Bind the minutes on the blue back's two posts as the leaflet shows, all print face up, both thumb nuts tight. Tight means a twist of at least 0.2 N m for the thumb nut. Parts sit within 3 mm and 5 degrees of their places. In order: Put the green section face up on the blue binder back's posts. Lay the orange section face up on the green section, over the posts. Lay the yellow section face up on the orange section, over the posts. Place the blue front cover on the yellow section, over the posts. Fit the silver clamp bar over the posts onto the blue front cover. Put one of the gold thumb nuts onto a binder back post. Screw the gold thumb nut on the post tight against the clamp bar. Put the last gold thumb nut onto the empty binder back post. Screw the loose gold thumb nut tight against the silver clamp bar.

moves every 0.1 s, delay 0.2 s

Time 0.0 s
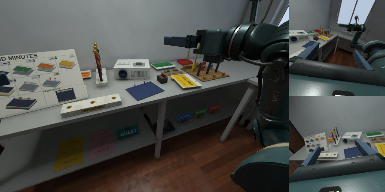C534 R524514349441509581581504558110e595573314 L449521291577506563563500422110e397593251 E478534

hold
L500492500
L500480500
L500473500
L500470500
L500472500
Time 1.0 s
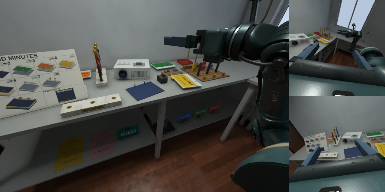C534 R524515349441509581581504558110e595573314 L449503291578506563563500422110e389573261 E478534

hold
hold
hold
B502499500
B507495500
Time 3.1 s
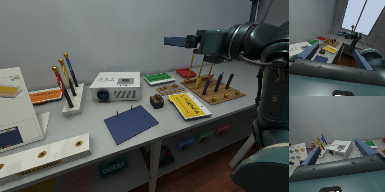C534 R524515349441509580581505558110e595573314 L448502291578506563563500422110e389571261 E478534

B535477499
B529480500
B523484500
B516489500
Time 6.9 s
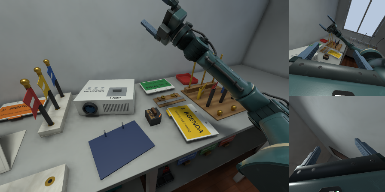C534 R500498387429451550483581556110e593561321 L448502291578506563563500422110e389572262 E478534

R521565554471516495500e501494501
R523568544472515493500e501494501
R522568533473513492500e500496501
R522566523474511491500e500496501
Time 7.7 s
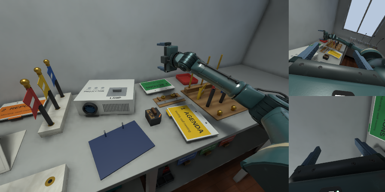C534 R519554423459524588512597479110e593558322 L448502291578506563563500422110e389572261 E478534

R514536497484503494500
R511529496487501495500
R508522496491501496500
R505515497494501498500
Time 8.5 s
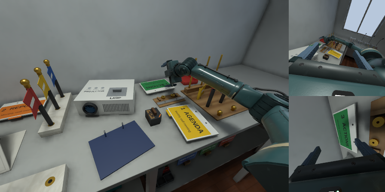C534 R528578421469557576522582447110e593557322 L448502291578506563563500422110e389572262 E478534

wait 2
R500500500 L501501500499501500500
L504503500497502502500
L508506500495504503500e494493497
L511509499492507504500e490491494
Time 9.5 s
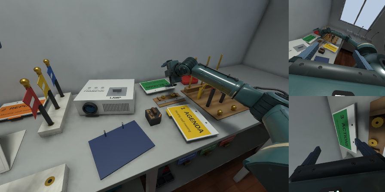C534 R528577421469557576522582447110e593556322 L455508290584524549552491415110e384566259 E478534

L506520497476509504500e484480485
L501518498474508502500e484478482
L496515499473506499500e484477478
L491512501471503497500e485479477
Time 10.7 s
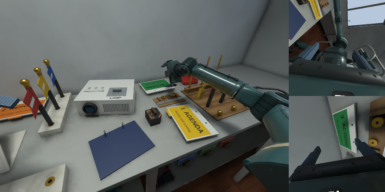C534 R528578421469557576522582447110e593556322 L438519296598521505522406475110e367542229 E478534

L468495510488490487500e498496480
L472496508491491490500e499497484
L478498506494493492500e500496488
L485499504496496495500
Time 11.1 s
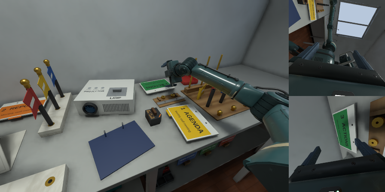C534 R528578421469557576522582447110e593556322 L424517301598504518505400496110e366540220 E478534

L492499502498498497500
hold
hold
hold
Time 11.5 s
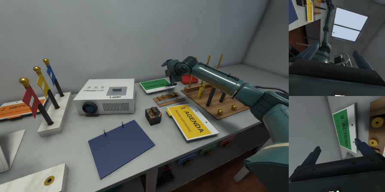C534 R528577421469557576522582447110e593556322 L420516302598500521500400500110e366539218 E478534

R500500500500501500460 L500500500500500501460
L500500500500500501460
L500500500500500500460
L500500500500500500460
L500500500500500500460
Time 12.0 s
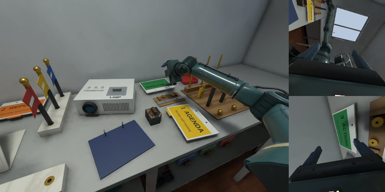C534 R528577421470557576521582447094e593556322 L420516302598500521500400500094e366539218 E478534

L500500500500500500460
L500500500500500500468
hold
hold
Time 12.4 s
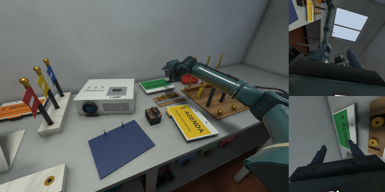C534 R528577421470557576521582447070e593556322 L420516302598500521500400500058e366539218 E478534

hold
R498514503
R497529506501500500500
R496536507502500501500
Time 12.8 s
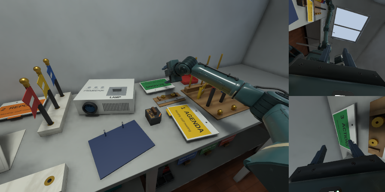C534 R528577421470557576521582447070e592557322 L420516302598500521500400500040e366539218 E478534

R495535507
R495532508501501500500
R496527509501501500500
R496516510
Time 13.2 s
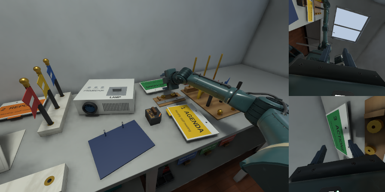C534 R526592424469555577520583448070e589563323 L420516302598500521500400500040e366539218 E478534

R495508512
R495502512
R496502510
R497502506
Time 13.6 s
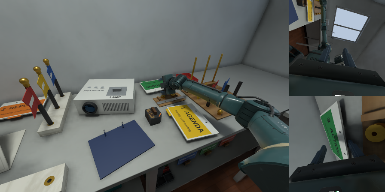C534 R524598429470555578520584449070e584565325 L420516302598500521500400500040e366539218 E478534

hold
R499502502
hold
R499502502501500501460
R499502501501500501460
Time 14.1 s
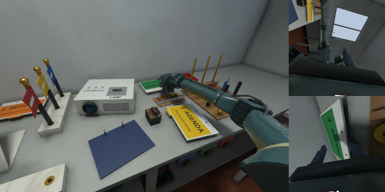C534 R523598431470555578520583449070e582565326 L420516302598500521500400500040e366539218 E478534

R500502501501500500460
R500499500500500500460
R500499500500500500460
R500499500500500500460
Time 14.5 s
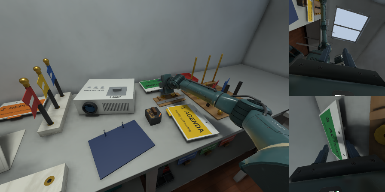C534 R523599431470554578520584449050e582565326 L420516302598500521500400500040e366539218 E478534

R500500500500500500467
hold
hold
hold
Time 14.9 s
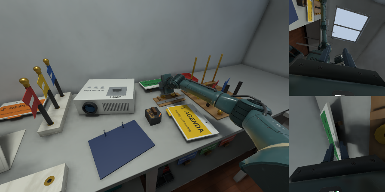C534 R523599431470555578520584449014e582565326 L420516302598500521500400500040e366539218 E478534

hold
hold
hold
R501495500504500502500 L502501501
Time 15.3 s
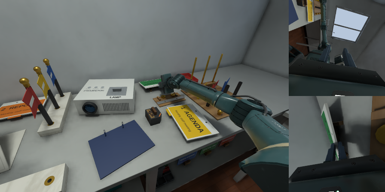C534 R523598431470554579520584450010e582565326 L420516302598500521500400500040e366539218 E478534

R501490499509500504500 L504502501
R501489499512500505500 L505502501
R501489499513500505500 L505502501
R500480498508500503500 L506502501
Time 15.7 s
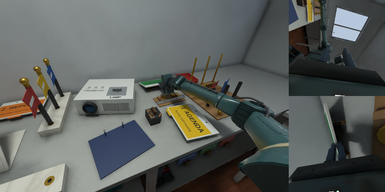C534 R523596431468545584516590459007e585568323 L421516302598500521500400500040e366539218 E478534

R499468498504499502500 L507502501
R499462494505497504500 L506502501
R498466487507495507500 L507503502
R497462482510493510500 L508503502
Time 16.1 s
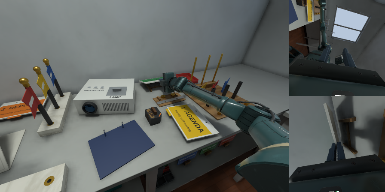C534 R523586430465533588512594469005e589567321 L424517302598500521500400500040e366539219 E478534

R496458478511491511500 L508503501
R496456477512491511500 L507503501
R496456477512491511500 L507503502
R496456476512490510500 L507503502
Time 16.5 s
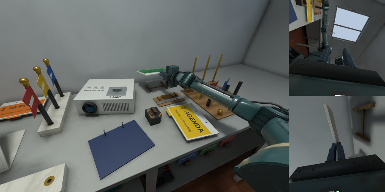C534 R522569422452515586500599483005e597566316 L427518303598500521500400500040e366540219 E478534

R496454475512490508500 L507503501
R496452474513489506500 L507502501
R495451472514488504500 L507502501
R495452472514488501500 L507503501
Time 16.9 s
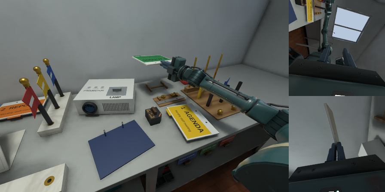C534 R520549411439492579488599500005e603564311 L430520304598500521500400500040e366540220 E478534

R495453471513488499500 L506503501
R495453469512487498500 L505502502
R494456465512486497500 L506502501
R492465461510485498500 L506502501
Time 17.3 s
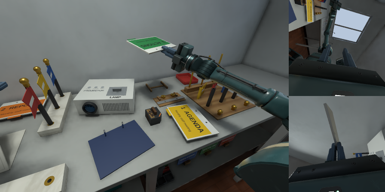C534 R518528398425477562485597517005e609551308 L433521305598500521500400500040e366540221 E478534

R489471455508484499500 L506502501
R486481452505483499500 L505502501
R483490450503483498500 L505502501
R483496450502483497500 L505502501
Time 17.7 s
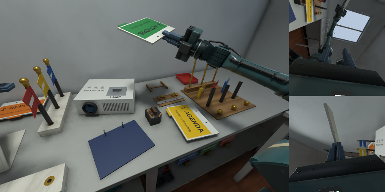C534 R514514380412473540483595526005e613544304 L435522305598500521500400500040e366541222 E478534

R483499450501482496500 L505501501
R484501451501482496500 L504501501
R485501452501483496500 L504502501
R485501452501483495500 L504502501
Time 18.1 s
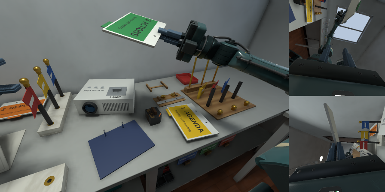C534 R507512358404477514481595523005e615542301 L438522306598500521500400500040e367541223 E478534

R486501453502482494500 L504502501
R485503456501482494500 L504501501
R483504461500483494500 L504501501
R479507469499484494500 L504501501
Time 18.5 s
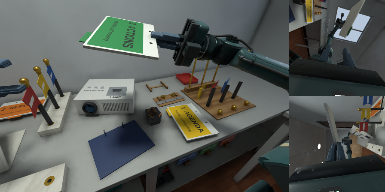C534 R500513337402486487483597520005e613542303 L439523306598500521500400500040e367541224 E478534

R476509478497485494500e479498525 L503502500
R472512488495486493500e474498530 L502501500
R471514496494487493500e471498530 L501501500
R472514502493489494500 L501501501
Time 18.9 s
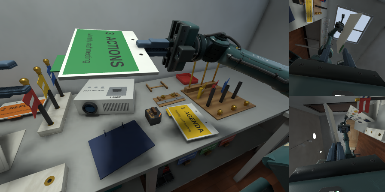C534 R491517324407495464489598514005e605542313 L441525306598500521500400500040e367541224 E478534

R476511504494492495500 L502500501
R480509504495494495500 L502500500
R485507504495495497500 L501500500
R491504502 L501500500
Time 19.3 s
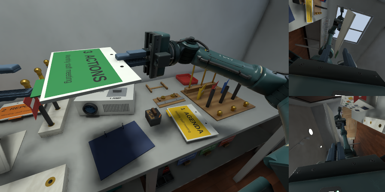C534 R479524325413499450497600504005e593543323 L442525307598500521500400500040e367542224 E478534

R496501501498499499500
R499500500
hold
hold
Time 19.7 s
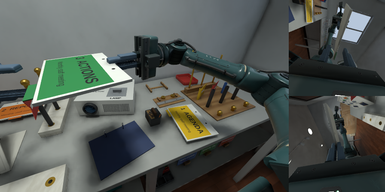C534 R476525326415500447500600499005e589543326 L442525307598500521500400500040e367542224 E478534

R500499500500500501500
hold
hold
L509497502
L519494505
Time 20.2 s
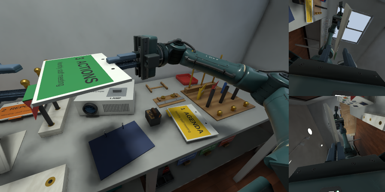C534 R476525326415500447500600500005e589543326 L442525307598500521500400500040e367542224 E478534

L523495506
L522498505
L517499503
L512500502
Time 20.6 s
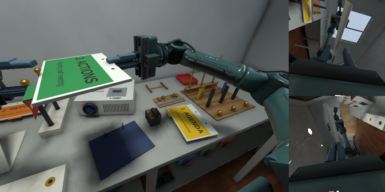C534 R476525326415500447500600500005e589543326 L451524309598500521500400500040e368541230 E478534

L506500501
hold
hold
L500500500
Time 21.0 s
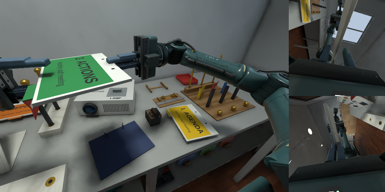C534 R476525326415500447500600500005e589543326 L454523309598500521500400500040e368541232 E478534

hold
L500500500500500500460
hold
hold
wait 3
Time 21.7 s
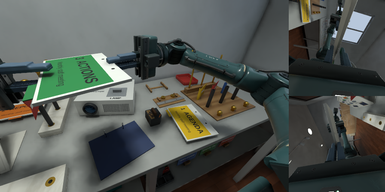C534 R476525326415500447500600500005e589543326 L454523309598500521500400500012e368541232 E478534

hold
hold
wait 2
R500501500501500499540
R500501500501500499540
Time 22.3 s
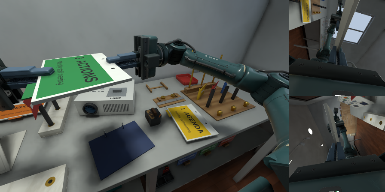C534 R476525326415499447500600499005e589543326 L454524309598501521501400500006e368541232 E478534

R500500500500500500540
R500499500500500500540
R500499500500500500540
R500500500500500500540
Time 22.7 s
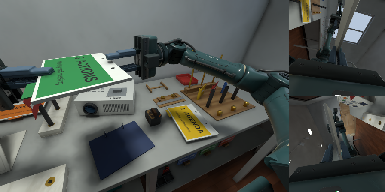C534 R476526326415500447500600500034e589543326 L454524309598501521501400500006e368541232 E478534

R500500500500500500540
R500500500500500500540
R500500500500500500540
R500500500500500500536
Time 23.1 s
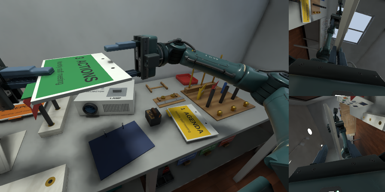C534 R476525326415500447500600500065e589543326 L454524309598501521501400500006e368541232 E478534

hold
hold
hold
hold
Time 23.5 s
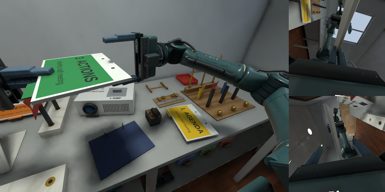C534 R476525326415500447500600500106e589543326 L454524309598501521501400500006e368541232 E478534

R505500502
R512500507
R518500511
R519500512
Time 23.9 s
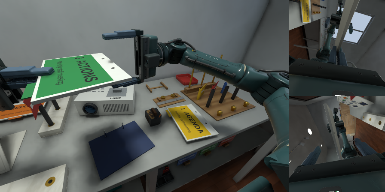C534 R477525326415500447500600500110e591543325 L454524309598501521501400500006e368541232 E478534

R520500512
R520500512
R515500510
R507500505
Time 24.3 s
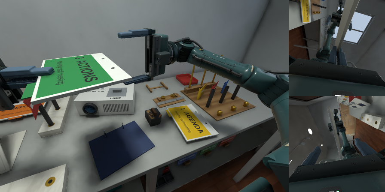C534 R485525331415500447500600500110e594543323 L454524309598501521501400500006e368541232 E478534

hold
hold
B499500500
B492500500
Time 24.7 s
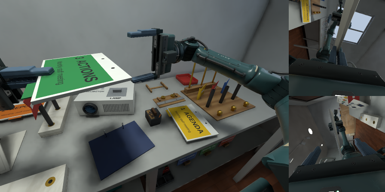C534 R489525334415500447500600500110e595544322 L454524309598501521501400500006e368541232 E478534

B481501499
B467501499
B455501499
B446501498
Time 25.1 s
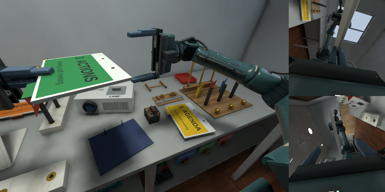C534 R489526334415500447500600500110e596544321 L454524309598501521501400500006e368541231 E478534

B442501498
B441501498
B442502498
B446502498
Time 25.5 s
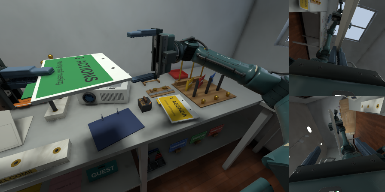C534 R488525334415500447500600500110e595544322 L454524309598501521501400500006e368541232 E478534

B454501498
B465500499
B477500499
B490500500
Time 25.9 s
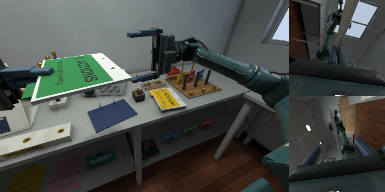C534 R488525334415500447500600500110e594544324 L454524309598501522501400500006e367541234 E478534

hold
hold
hold
hold
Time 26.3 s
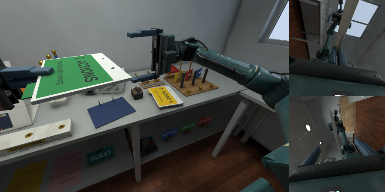C534 R489525334415500447500600500110e595544321 L454524309598501521501400500006e368541232 E478534

hold
hold
R497501508503502499500 L503506505499495498500
R493501517505504497500 L507512510498489496500
R490502525507506495500 L510517513497486495500
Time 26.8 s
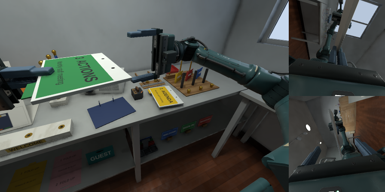C534 R488526335415502448501600501110e595543322 L455524310597500524500400501006e368541231 E478534

R488502529509507494500 L511519514497485495500
R488502531509507494500 L510520515497484495500
R488502532509507494500 L510521516496483495500
R488503531509508493500 L510521516496483495500
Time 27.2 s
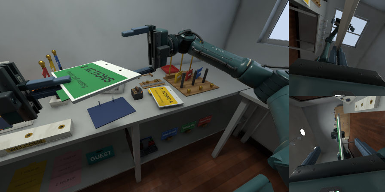C534 R483526347411515457510599513110e589540326 L459533317589494546492400504006e368546230 E478534

R489503531509508492500 L510521516496484495500
R489502530509507492500 L510521516495484495500
R489502530508507492500 L510522516495483497500
R490503529508507492500 L509523515496483499500
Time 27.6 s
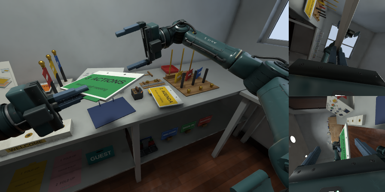C534 R478528361410530469523594525110e581535330 L464542324574492567482402508006e369552234 E478534

R490503529508507492500e482483504 L509523514496483500500
R490507529507507491500 L509524515496483501500
R491511528506507491500 L509523515496483502500
R493518523505506490500 L509523515496483503500
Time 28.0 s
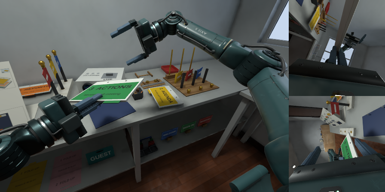C534 R474530374412544483537587533110e572528332 L468553330554497584480403509006e374558245 E478534

R495523517505505489500 L509523514496483504500
R496527513505505488500 L509524514496483505500
R498530510505504488500 L508523514495484505500
R499531507505502488500 L507523513495484506500
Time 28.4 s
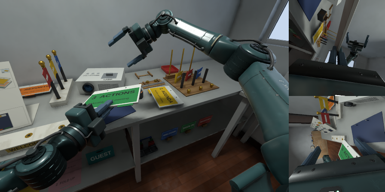C534 R471539382420559494554577536110e566526333 L472563336530505595483402510006e384565259 E478534

R500530507505502488500 L507522512496484506500
R500530507505502489500 L507521511496484506500
R499530507504502491500 L507520511495484506500
R499528507503502493500 L506519509495485505500
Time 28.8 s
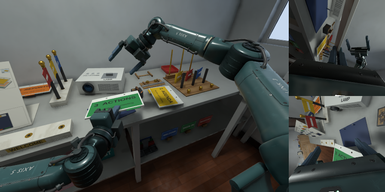C534 R471553385431573501567563539110e563526334 L475573342505513599488402514006e399572271 E478534

R499526506502501494500 L505516507495486503500e530506516
R499521504502501495500 L504512505495488500500
R500517504503501495500 L503509504495491498500
R500512503502501495500 L502507503496493498500
